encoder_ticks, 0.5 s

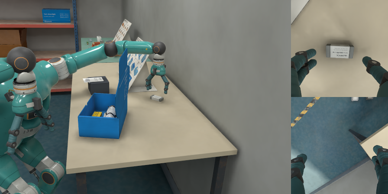R joints 140 96 -76 104 -67 110 135, 461 -340 169, 0 -2 -100, 3 100 -2, 126, tips 0 -75 145, 12 74 147, -12 74 147. L joints 127 88 -87 67 -77 95 -5, 583 484 63, 1 0 -100, 98 -21 1, 92, tips 0 55 146, 12 -54 147, -12 -54 147. Torso joints 279. Base. Camera 1013 -863 591, -32 87 -38, 93 36 3
3642,3138,1181,3233,1288,3300,3586,126,0,-75,145,12,74,147,-12,74,147,3494,3054,1061,2814,1168,3133,1989,92,0,55,146,12,-54,147,-12,-54,147,279,0,0,2048

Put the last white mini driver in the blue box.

3642,3137,1181,3233,1288,3300,3586,126,0,-75,145,12,74,146,-12,74,146,3474,3057,1060,2838,1171,3108,2004,93,0,55,146,12,-54,147,-12,-55,147,279,0,0,2048
